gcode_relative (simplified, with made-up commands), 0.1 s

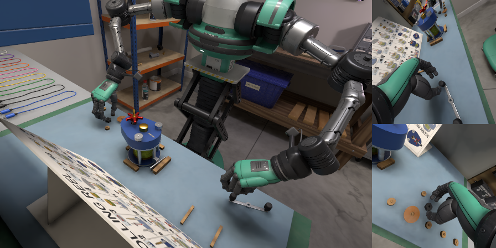R 481 -214 53, 3 -1 -100, 100 7 3, 34, tips 15 22 124, 24 71 125, 6 72 125, -10 40 66, -21 39 60. L 487 350 83, 0 -3 -100, -35 94 -3, 31, tips 15 -24 124, 24 -70 126, 6 -70 125, -10 -40 66, -22 -39 59. Base. Camera 857 358 525, -70 -38 -60, -56 82 12

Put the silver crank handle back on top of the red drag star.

T1 G91 G1 X0.2 Y0.0 Z-0.6 A0.0 B0.0 C0.0 S33.6
T2 G91 G1 X0.0 Y0.0 Z0.0 A0.0 B0.0 C0.0 S31.0
